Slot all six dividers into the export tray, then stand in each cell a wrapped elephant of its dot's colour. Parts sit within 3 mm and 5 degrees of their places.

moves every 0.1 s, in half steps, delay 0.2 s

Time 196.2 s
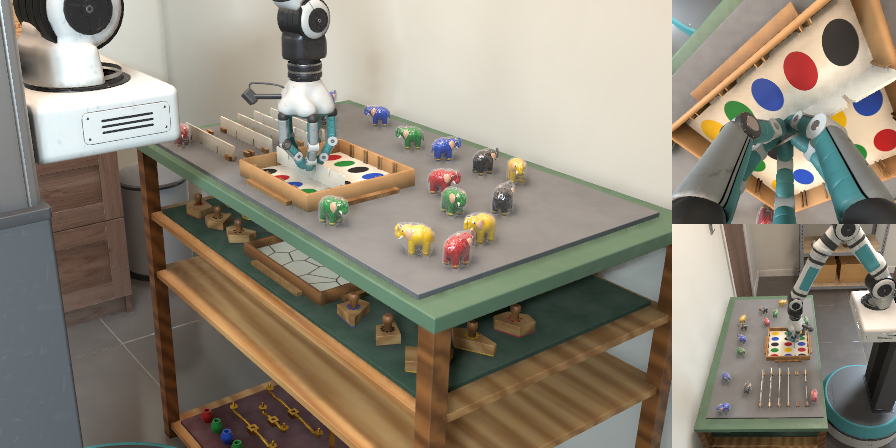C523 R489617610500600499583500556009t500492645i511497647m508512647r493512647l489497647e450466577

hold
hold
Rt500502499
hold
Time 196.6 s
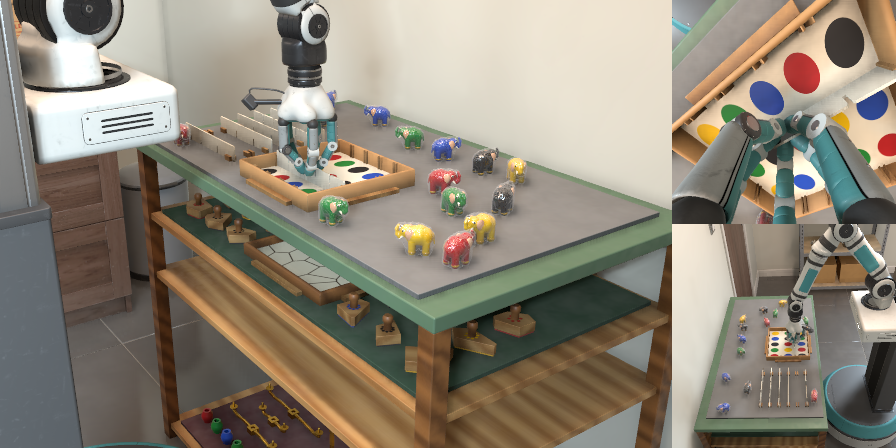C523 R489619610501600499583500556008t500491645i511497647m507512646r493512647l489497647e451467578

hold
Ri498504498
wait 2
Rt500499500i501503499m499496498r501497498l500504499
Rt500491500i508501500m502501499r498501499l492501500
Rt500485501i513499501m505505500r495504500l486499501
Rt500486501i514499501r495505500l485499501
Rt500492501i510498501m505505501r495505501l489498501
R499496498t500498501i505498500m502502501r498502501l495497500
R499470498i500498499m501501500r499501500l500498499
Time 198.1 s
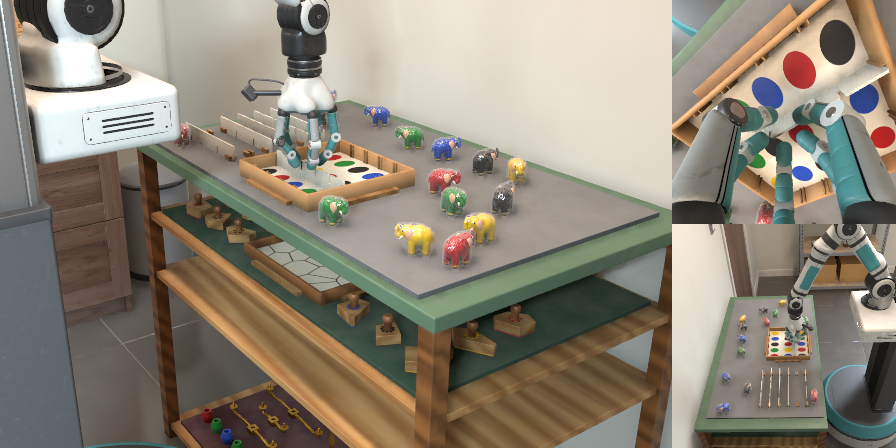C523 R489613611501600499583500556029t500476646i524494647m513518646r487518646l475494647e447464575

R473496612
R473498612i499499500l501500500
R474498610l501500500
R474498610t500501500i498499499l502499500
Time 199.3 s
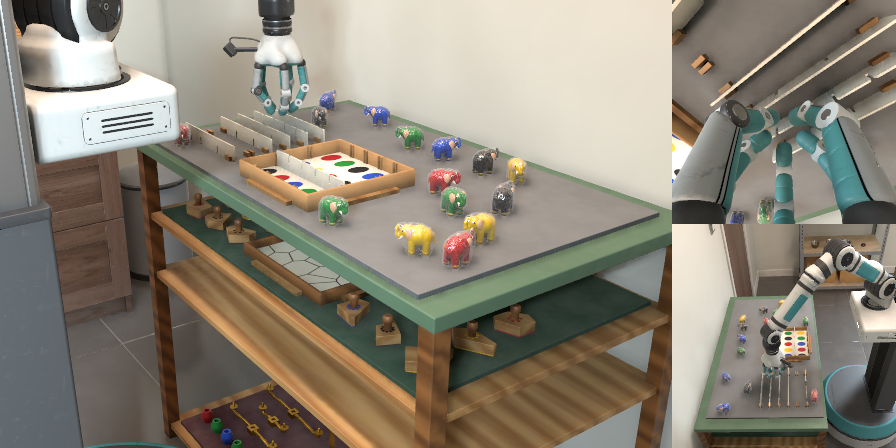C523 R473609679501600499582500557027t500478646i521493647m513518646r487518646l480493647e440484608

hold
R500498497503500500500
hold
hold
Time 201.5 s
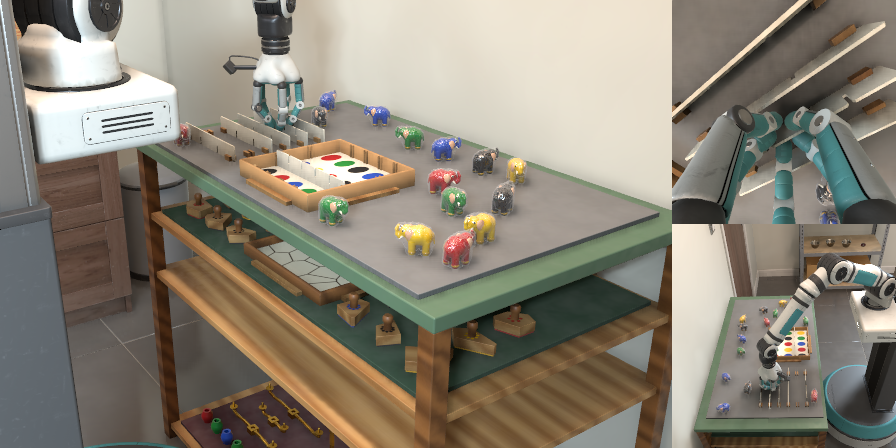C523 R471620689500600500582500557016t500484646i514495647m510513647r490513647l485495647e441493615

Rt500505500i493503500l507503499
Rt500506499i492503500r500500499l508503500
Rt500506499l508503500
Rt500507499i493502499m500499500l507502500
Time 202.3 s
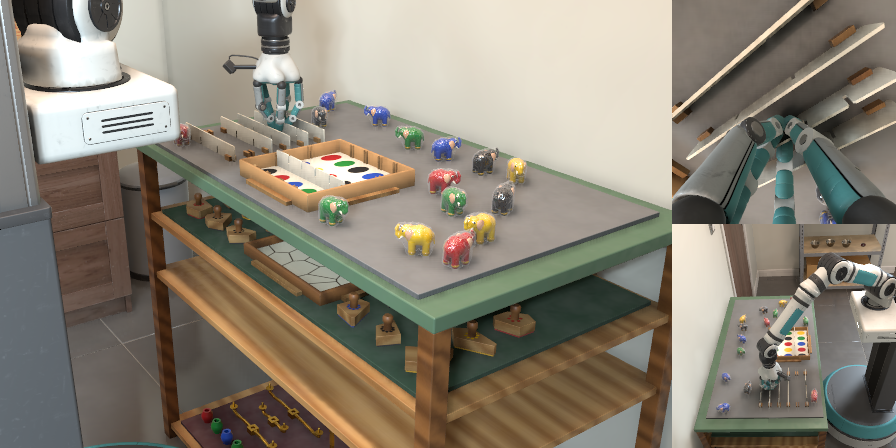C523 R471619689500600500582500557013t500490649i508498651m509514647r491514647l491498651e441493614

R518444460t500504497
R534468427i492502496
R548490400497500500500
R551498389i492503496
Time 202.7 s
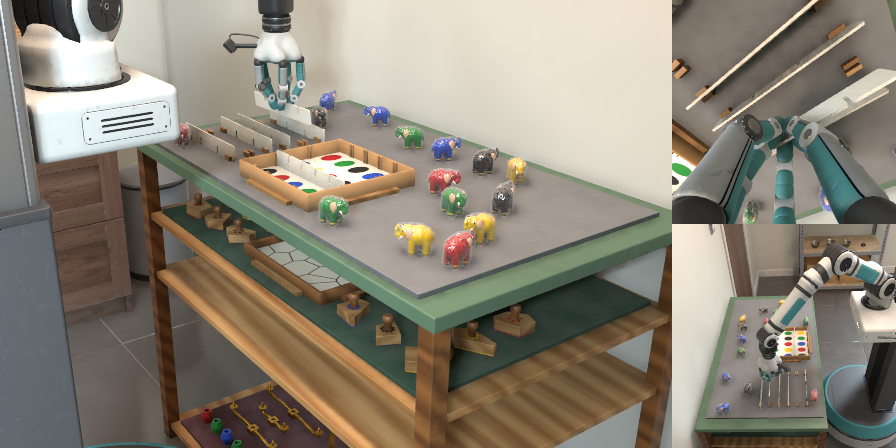C523 R473607685500600501582500557011t500490647i508498649m508513646r491513646l491498649e440484608

R551498389499500498500l507503496
R550498390
R551498391t500504498
R552498390497500500500i493503496
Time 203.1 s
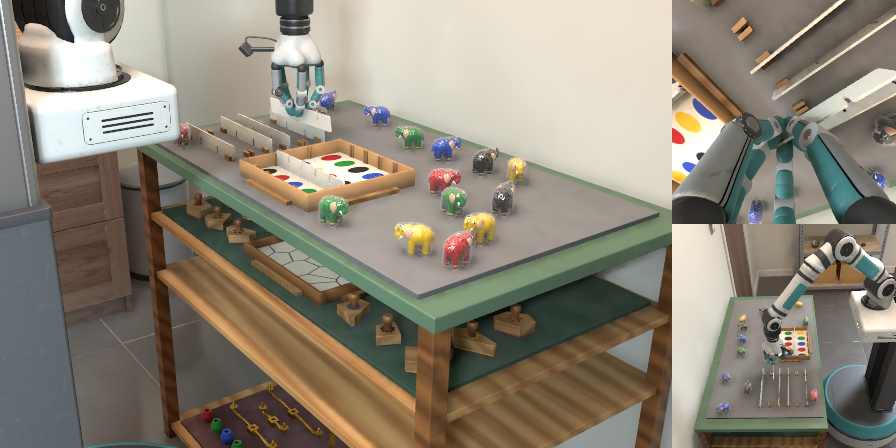C523 R484606662500600500582500557012t500489647i508498649m508513646r491513646l491498649e444475597

R552498390
R551498389497500497500
R546502398
R535512421
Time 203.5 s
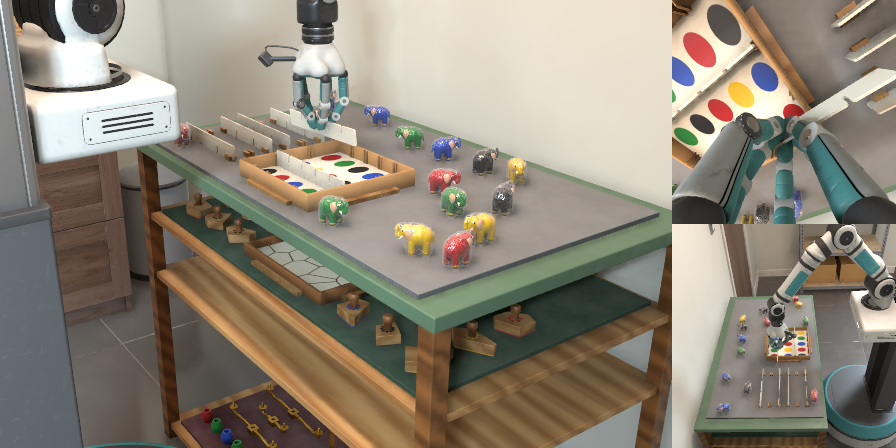C523 R496606638500600499582500557012t500489647i508498649m508513646r491513646l491498649e449470586

R523518448i493504496
R510510475
hold
Rt500503498l506503496
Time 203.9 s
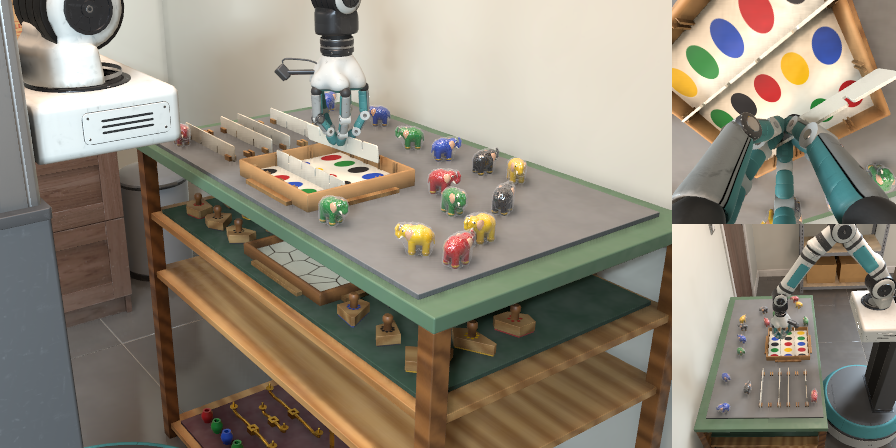C523 R504608621501600499582500557012t500489647i508498649m508513646r491513646l491498649e453468579

hold
hold
R503504497496500511500i494504496l506504496
R504508499493500522500t500503498
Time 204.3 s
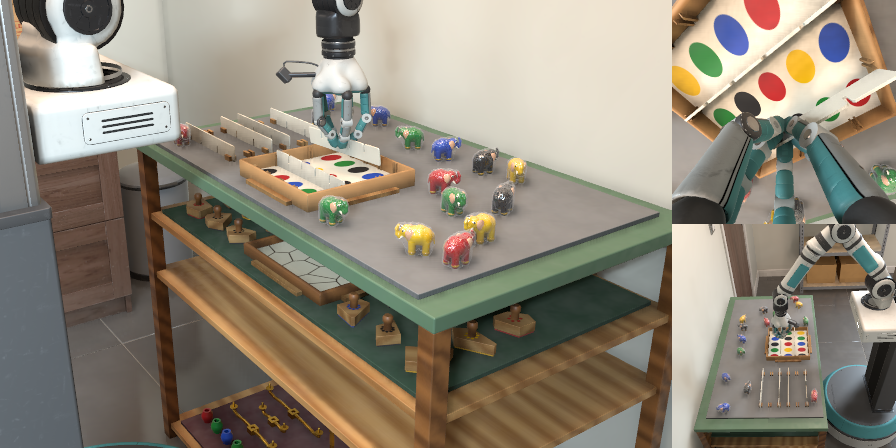C523 R504609620502600498582500557012t500489647i508498649m508513646r491513646l491498648e453468579

R504510499
R500510497500500506500
R497508497t500503498
R500508497
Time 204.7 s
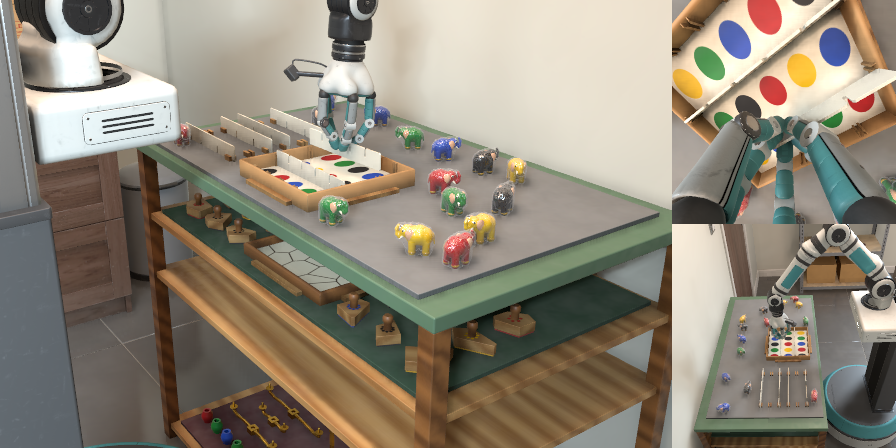C523 R505611620492600495582510557012t500489646i508498649m508513646r491513646l491498648e457472581

R500504500
R497502500
R497500500
R497500500
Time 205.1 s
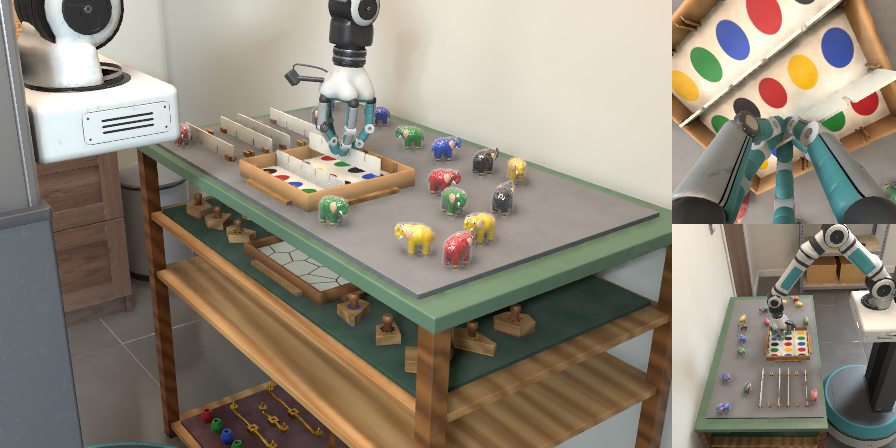C523 R504613620491599495582510557012t500489646i508498649m508513646r491513646l491498648e458473582

R499502498
R500504497501500502500
R500508497503500503500
R502510496
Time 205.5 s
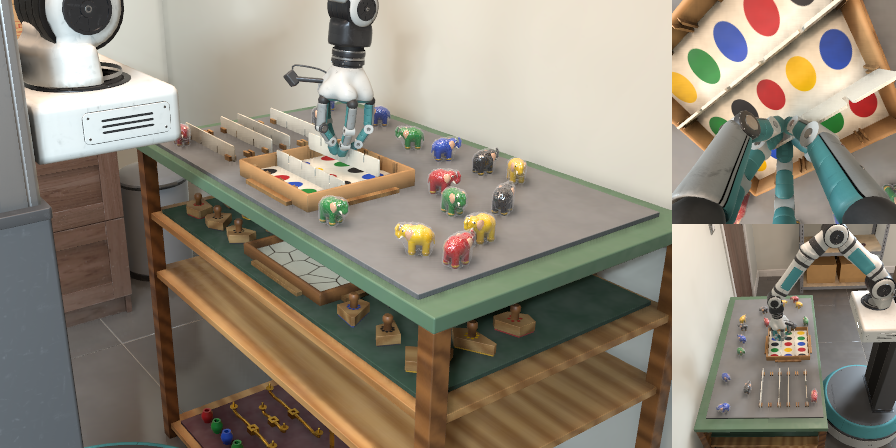C523 R504613621491599495582510557012t500489646i508498649m508513646r491513646l491498648e458473582

R502514496503500500500
R500514497
R497514497
R499514498
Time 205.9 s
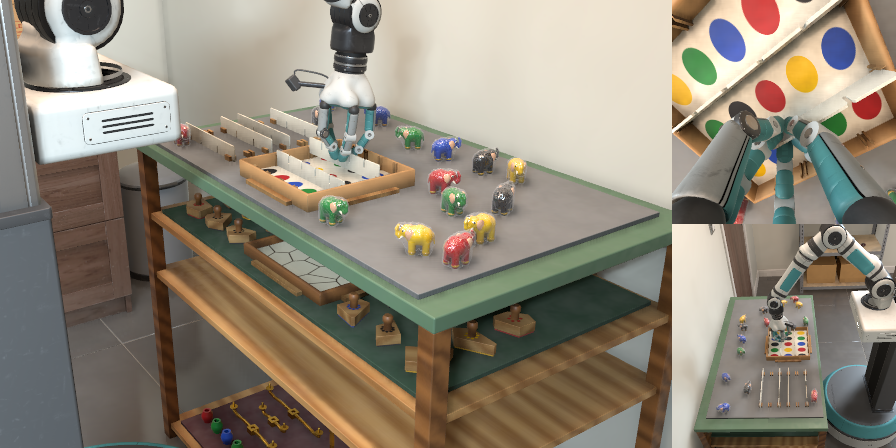C523 R504616621490599497581510557012t500489646i508498649m508513646r492513646l491498648e460475582

R499508498
R500502497
hold
hold
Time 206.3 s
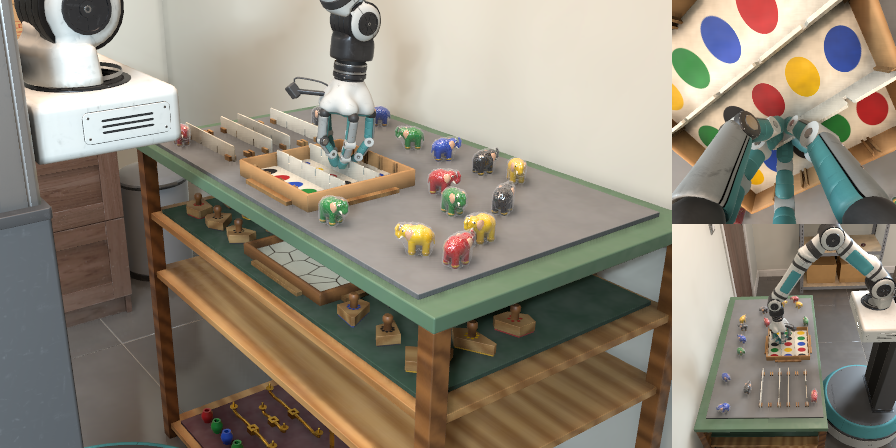C523 R504619621490599497581510557012t500489646i508498649m508513646r492513646l491498648e461476583

Ri494505497l505504497
hold
Rt500502498
hold
Ri495505496
hold
Rt500499500i500503498m500498499r500498499l500503498
Rt500492500i509500499m503502500r498501500l492500499
Rt500488500i514498498m504504500r496504500l486498499
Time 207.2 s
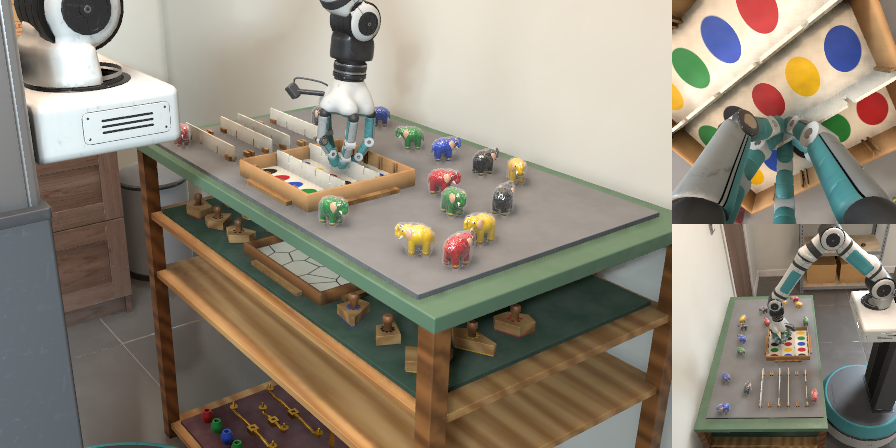C523 R504619621490599497581510557012t500489646i508498649m508513646r492513646l491498648e461476583

Ri514497499m504504501r495504501l486497500
Ri512496499m504503501r495504501l488497500
R499492498t500499500i505497500m502501500r498502500l495498500
R499464498t500500501i501499500l500499500
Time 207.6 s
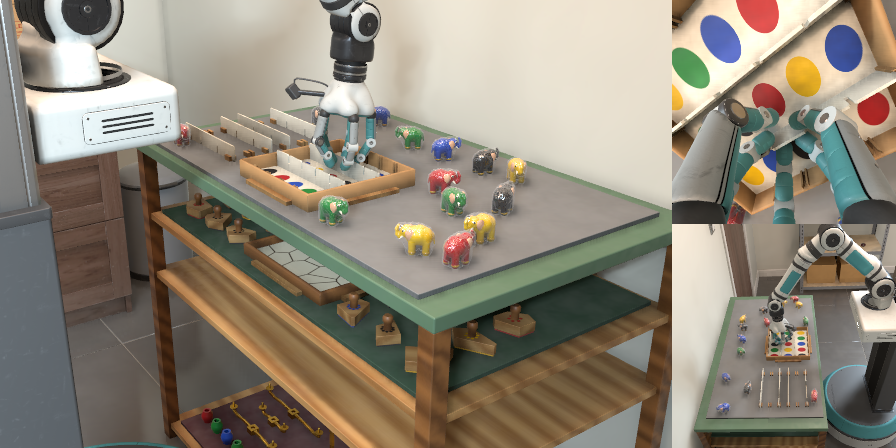C523 R504619620490599497581510557025t500478646i518497647m511516646r489516646l481496647e461476583

R491438502t500501501i498500500r501500500
R457446524i498500500
R423472549500500497500t500501500l502499500
R405490562502500496500
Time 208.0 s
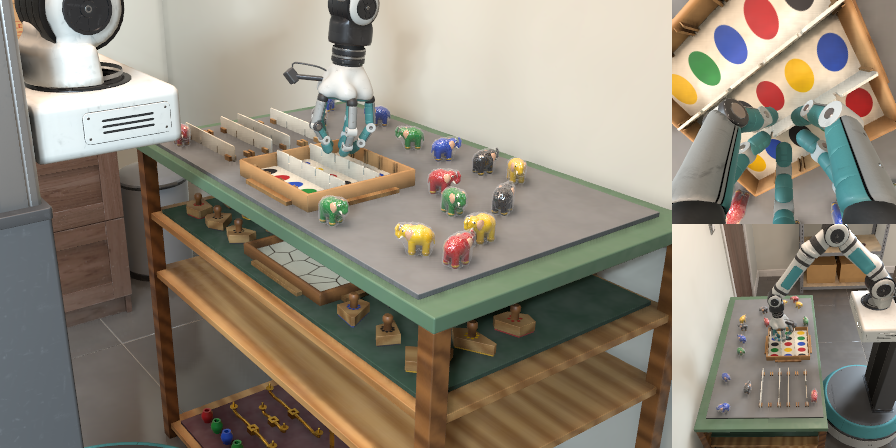C523 R504612621490599497581510557029t500477646i523494647m513517646r487518646l477494647e458472581

R402496562502500496500t500501500i499499500
R402498562502500496500
R402498562502500496500
R404496560503500497500
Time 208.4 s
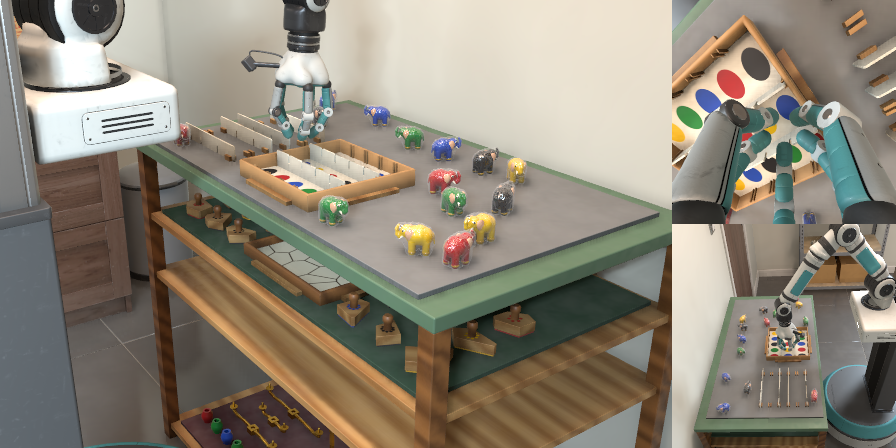C523 R485608633493600498582507557028t500478647i521494647m513517646r487518647l479493647e446468585

R403498559503500497500
R401498560503500497500
R402498562503500497500
R404498560502500496500
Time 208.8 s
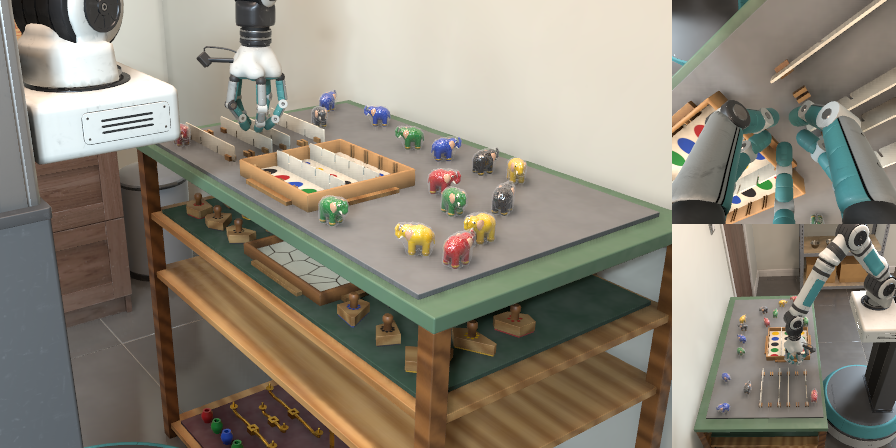C523 R461608649497600499582503557027t500478647i521493647m513517646r487518647l479493647e436467591

R407502558
R429516544502500499500
R459532526
R482524510503500500500
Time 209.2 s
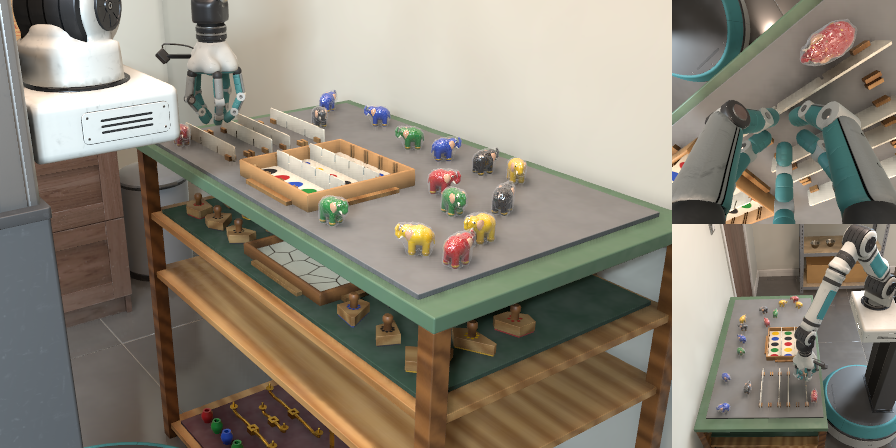C523 R442609661500600499582501557027t500478647i521493647m513517646r487518647l479493647e425469597

hold
hold
hold
R500510497
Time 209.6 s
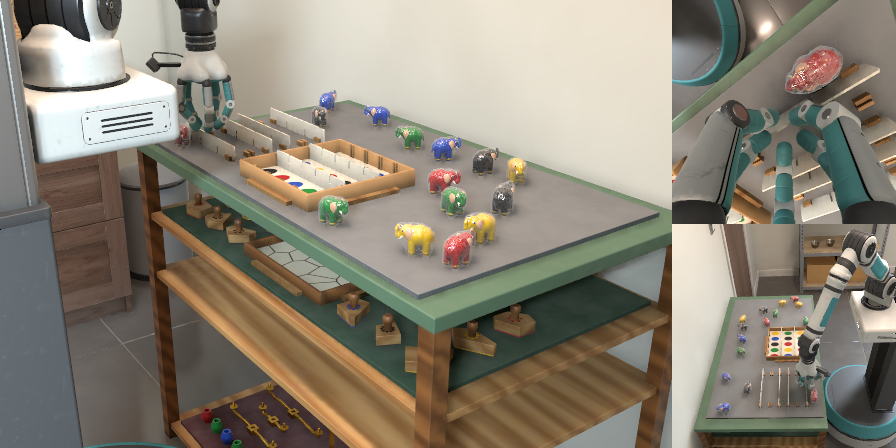C523 R437613665500600500582500557027t500478647i521493647m513517646r488518647l479493647e423472601

R500522497
R500526497
R499522498
R500514497
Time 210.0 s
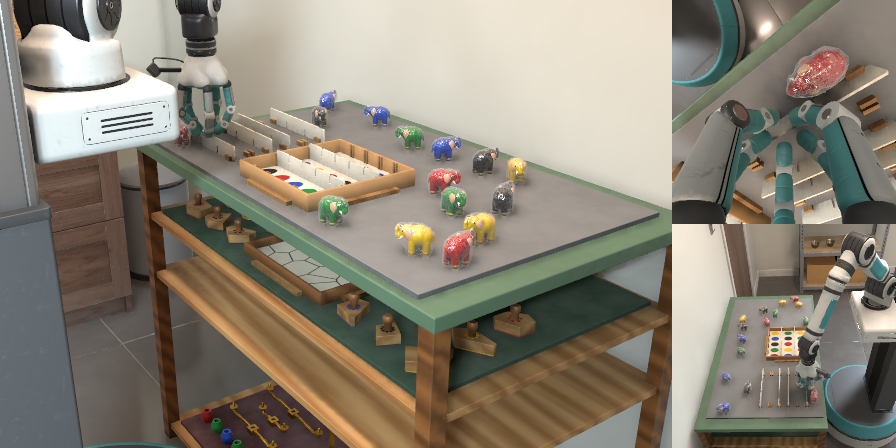C523 R437616665500600500582500557027t500478647i521493647m513517646r488518647l479493647e424473603

R500506497
R500500497
hold
hold
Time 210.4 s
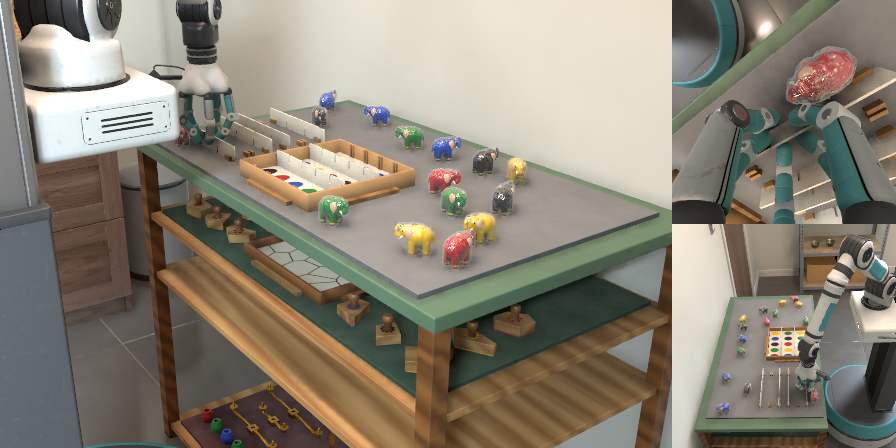C523 R437620665500600500582500557027t500478647i521493647m513517646r488518647l479493647e424475605

Rt500503500i497501500m498498500r502497500l504501500
Rt500505500i495502500m497497500r503496500l505501500
Rt500505500m497497500r503496500l505502500
Rt500505500i495502500m497496500r503495500l505502500
Rt500505500i495502500m497496500r503495500l505502500
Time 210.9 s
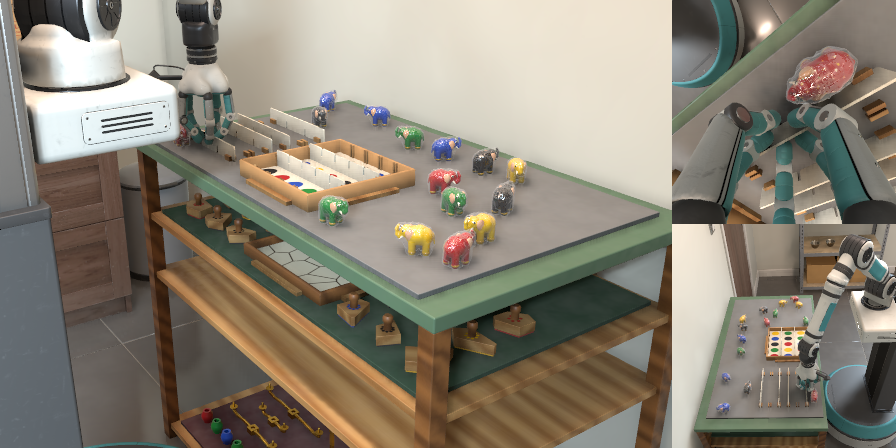C523 R437620665500600500582500557023t500481647i519494647m512516647r489516647l481494647e424475605

Rt500505500i495501500m497496500r503495500l506502500
Rt500505500i494502500m497496500r500499500l506502500
Rt500505500i494502499m500500499r500500499l507502499
Rt500506500i493503499m500500499l509503500
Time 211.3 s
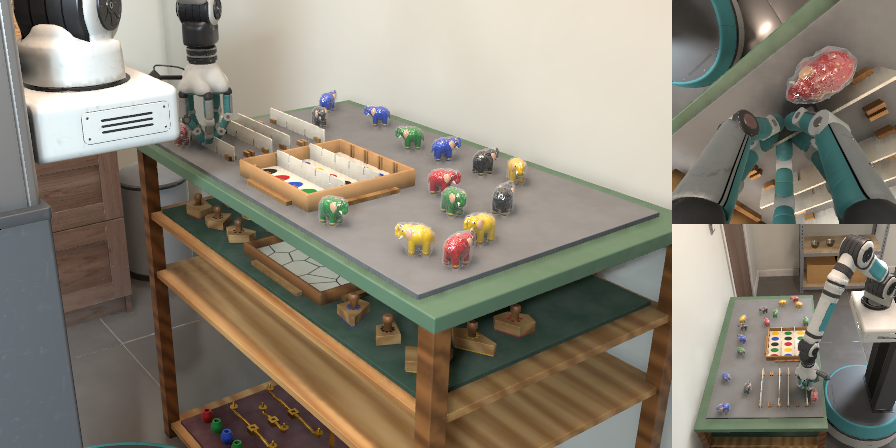C523 R437620665500600500582500557013t500487647i514495647m509513647r492512648l486495648e424475605

Rt500506499i491503501l509503500
Rt500504498m499498499r501497499l509503499
Rt500505496i492502494m496494497r504493497l509503493
R499486498i493502492
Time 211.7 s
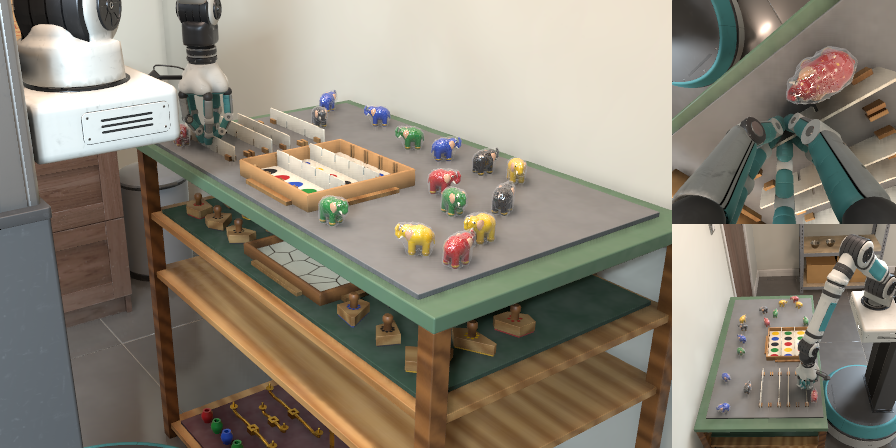C523 R437620665500600500582500557012t500490649i511497651m509514647r491514647l490497651e424475605

R499460498
R505440496500496500500
R512436489500490500500l508503495
R528450478500476500500t500504498i494502496
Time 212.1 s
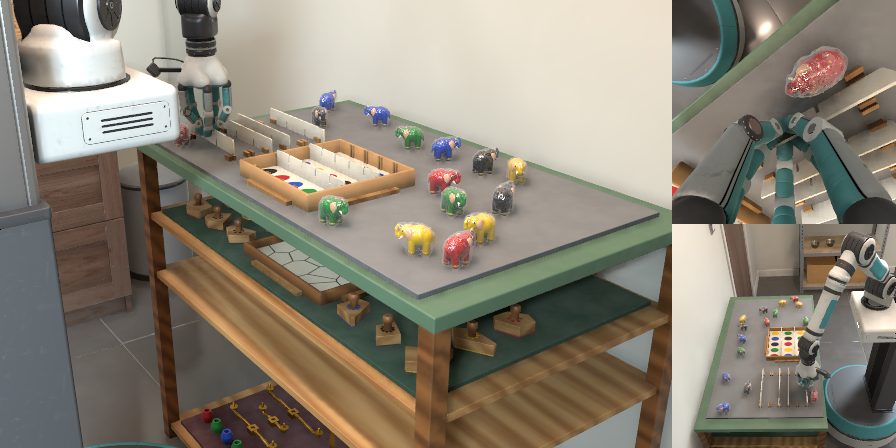C523 R437616665500600500582500557009t500491647i510497648m508512647r492512647l490497649e424473603

R549474462500456500500l507503495
R567492452499444498500
R570496449500440497500
R570498449502440499500
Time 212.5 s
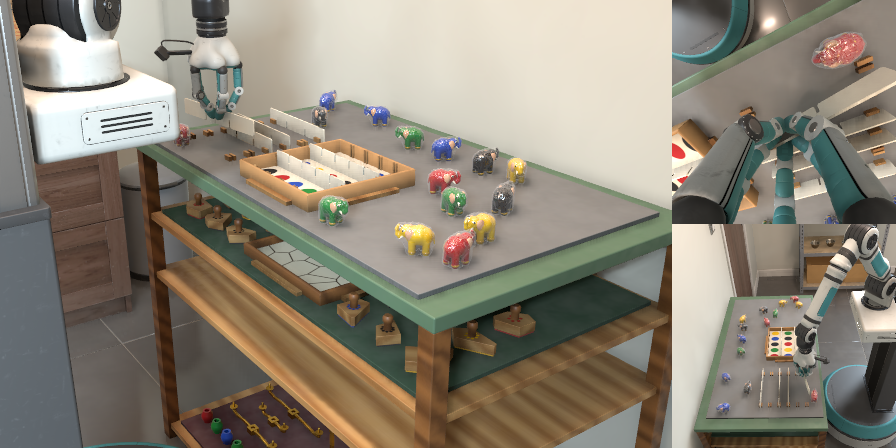C523 R443606661500600501569500572009t500491647i510497648m508512647r492512647l490497649e425467595

R570498449500440497500l507504496
R570498449499438498500t500503497i495503496
R569498448499438498500l506504496
R570498449500438497500t500503498
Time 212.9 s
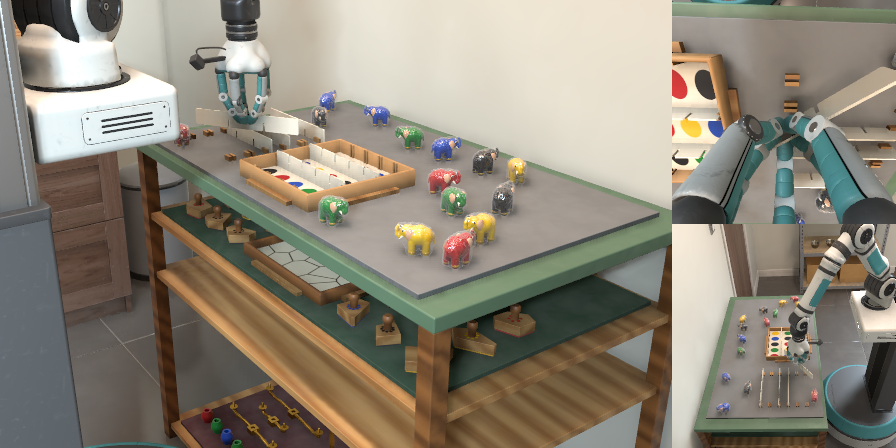C523 R459606650501600501531499595009t500491647i510497648m508512647r492512647l490497648e432465589

R568498451500438497500i495503497
R568498451500440497500
R570498449499440496500
R561504454499446496500t500503498
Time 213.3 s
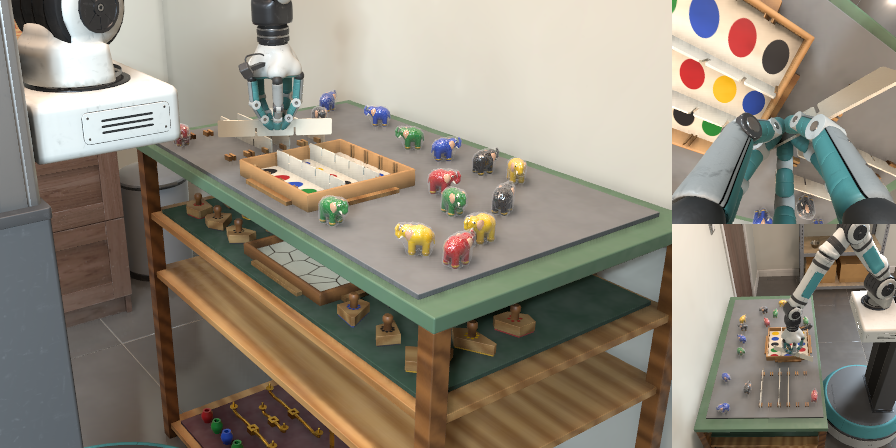C523 R476606638501600502479499598009t500491646i511497647m508512647r493512647l490497648e438464585

R546514465499458498500l505504496
R528516478499472498500
R512508489
Rl505505497
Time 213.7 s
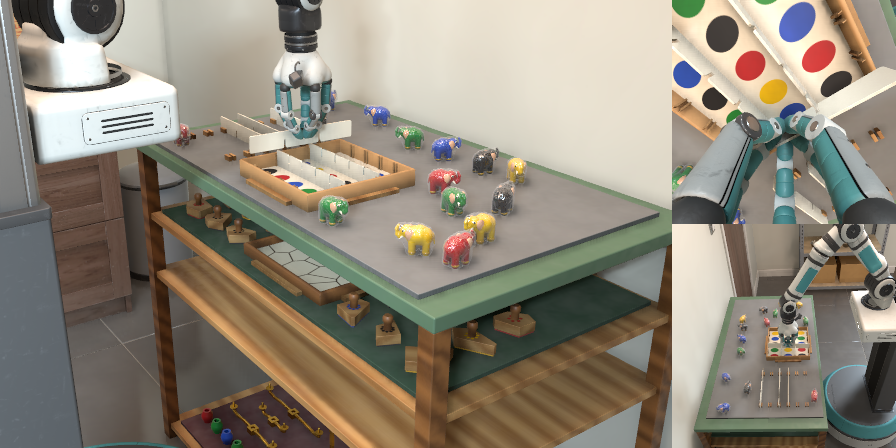C523 R487607630502600502447499585009t500491646i511497647m508512647r493512647l490497648e444465581

Ri496503497
Rt500502498
hold
hold
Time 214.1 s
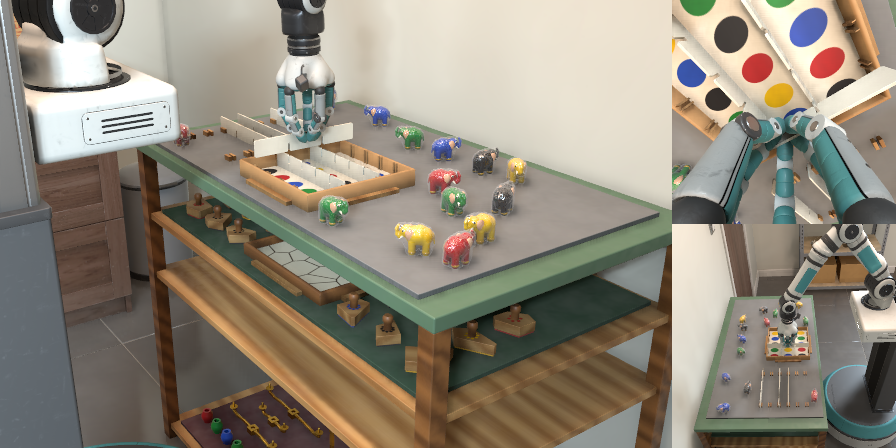C523 R489609629502600501443500582009t500491646i511497647m508512647r493512647l490497648e445466582

hold
hold
Rl504505497
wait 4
R502504499504500499500
R503510500506500498500
R502512499504500499500
R500512500i496504498
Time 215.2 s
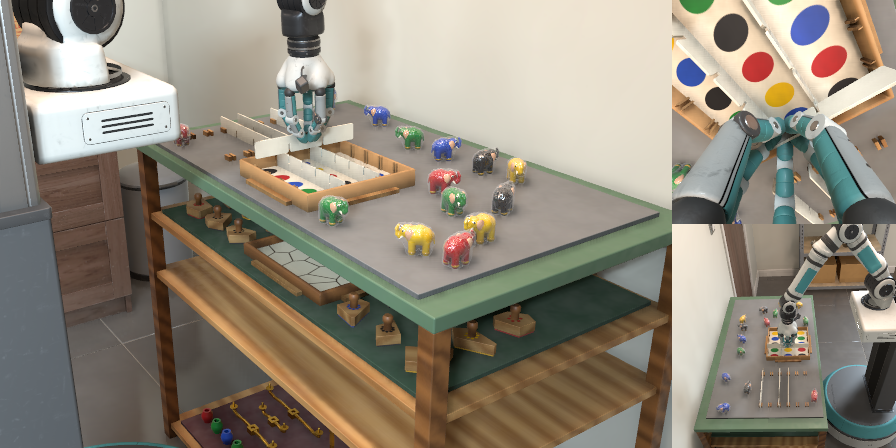C523 R489610629503600503443499582010t500490645i511497647m508512647r493512647l490497648e446466582

R499510498
R499506498i496504497
R497504497
hold
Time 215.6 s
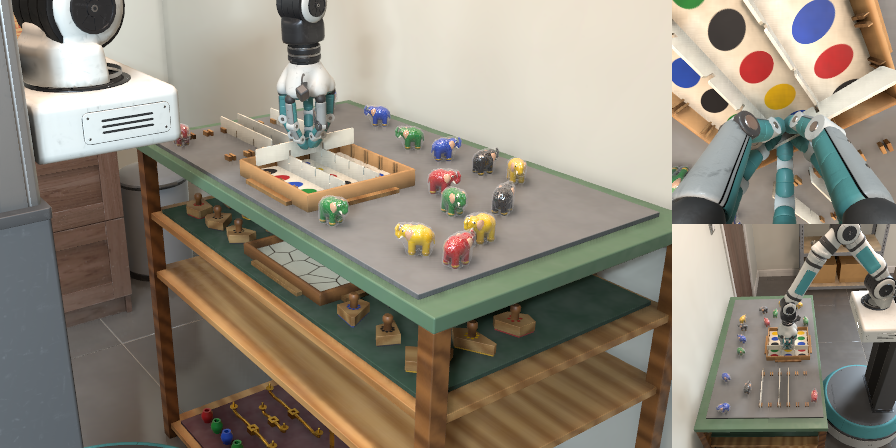C523 R489612630503600504443498582010t500490645i511497647m508512647r493512647l490497648e447467583

R496500495
hold
R500502497498500501500t500502499
R500504497
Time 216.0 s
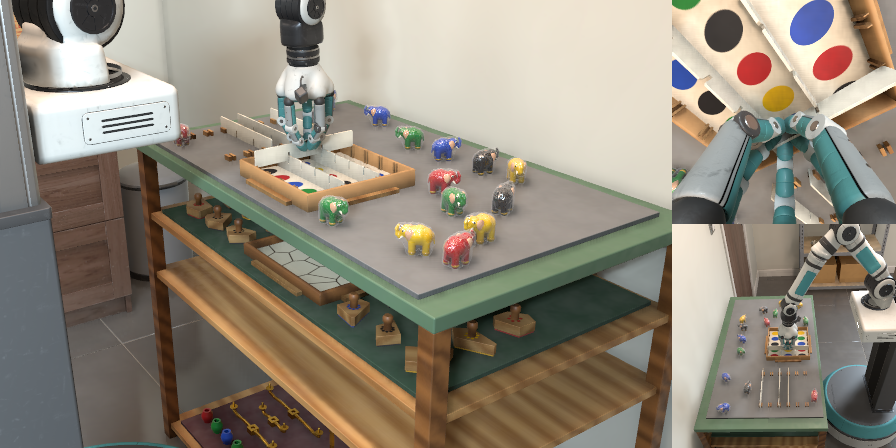C523 R489613629503600504443498582010t500490645i510497647m508512647r493512647l490497648e447467583

R502508499500500503500i497504498
R502510499500500503500
R500514497l503506497
R499514498
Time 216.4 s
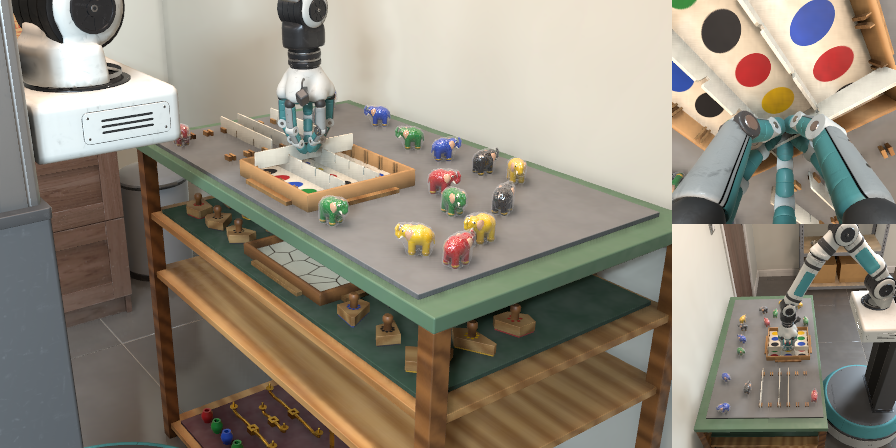C523 R489615629502600503443498582010t500490645i511497647m508512647r493512647l490497648e448468584

R500514500500500500500i497504497
R500514497
R500508497
hold
